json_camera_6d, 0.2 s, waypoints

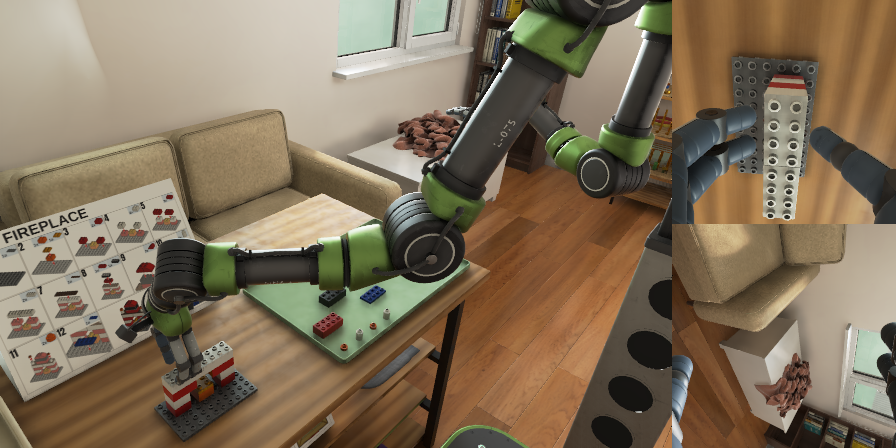R 361 -257 1453, -47 5 88, -30 -95 -10, 126, tips 0 -75 146, 12 74 147, -12 74 147. L -272 241 858, -2 89 46, -70 -34 63, 37, tips 0 27 144, 12 -27 146, -12 -27 146. Base. Camera 751, 4 -87 -50
{"right": {"position": [0.361, -0.257, 1.453], "rotation": [-0.832, 0.313, -0.458, -0.299, -0.949, -0.105], "gripper": 0.126, "thumb": [0.000, -0.075, 0.146], "index": [0.012, 0.074, 0.147], "middle": [-0.012, 0.074, 0.147]}, "left": {"position": [-0.272, 0.241, 0.858], "rotation": [-0.711, 0.313, -0.630, -0.703, -0.338, 0.625], "gripper": 0.037, "thumb": [0.000, 0.027, 0.144], "index": [0.012, -0.027, 0.146], "middle": [-0.012, -0.027, 0.146]}, "base": [0.000, 0.000, 0.000]}

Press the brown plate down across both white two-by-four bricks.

{"right": {"position": [0.361, -0.257, 1.453], "rotation": [-0.832, 0.312, -0.458, -0.298, -0.949, -0.103], "gripper": 0.126, "thumb": [0.000, -0.075, 0.146], "index": [0.012, 0.074, 0.147], "middle": [-0.012, 0.074, 0.147]}, "left": {"position": [-0.272, 0.238, 0.856], "rotation": [-0.711, 0.314, -0.629, -0.703, -0.337, 0.626], "gripper": 0.041, "thumb": [0.000, 0.029, 0.145], "index": [0.012, -0.029, 0.146], "middle": [-0.012, -0.029, 0.147]}, "base": [0.000, 0.000, 0.000]}
